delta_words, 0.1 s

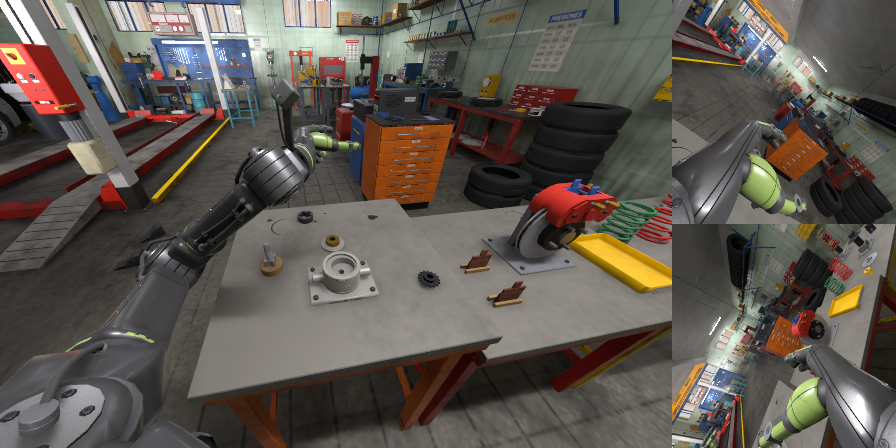R 458 146 44, -64 -7 76, 74 19 64, 96, tips 15 -12 123, 21 106 124, 4 106 125, -13 107 122, -28 104 102. L 8 134 493, 79 12 60, 59 5 -80, 79, tips 15 0 124, 24 -95 126, 6 -94 125, -10 -40 66, -21 -39 60. Base. Head 23 36. Camera 467, 0 59 81, 100 0 0

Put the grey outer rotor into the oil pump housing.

R right 0 tipaway 0 L left 9 down 33 away 54 tipnear 5 ccw 2 tipleft 13 close 4t500496500i500502500m500501500r500500500l500500499 B500500500
